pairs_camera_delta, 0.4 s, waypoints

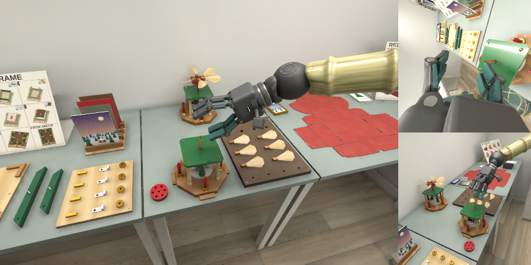R 19 -28 528, -86 40 31, 51 64 58, 75. Camera 574, 0 -75 -66

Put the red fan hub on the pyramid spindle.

position x=-69 y=+25 z=-17 rotation rx=-1.0 ry=+24.0 rz=-14.4
